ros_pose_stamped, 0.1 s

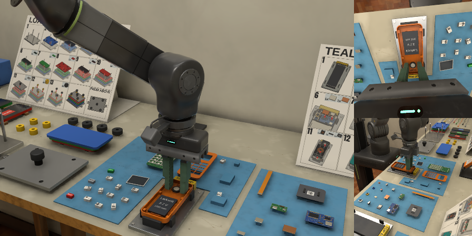R 419 -283 36, 0 0 -100, 3 100 0, 22. Camera -156 -531 454, 84 36 -40, 40 -92 1
pose: {position: {x: 0.4190, y: -0.2831, z: 0.0361}, orientation: {x: 0.017, y: 1.000, z: -0.001, w: 0.000}}
gripper: {position: 0.0225}

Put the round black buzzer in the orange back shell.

pose: {position: {x: 0.4184, y: -0.2833, z: 0.0388}, orientation: {x: 0.017, y: 1.000, z: -0.001, w: 0.001}}
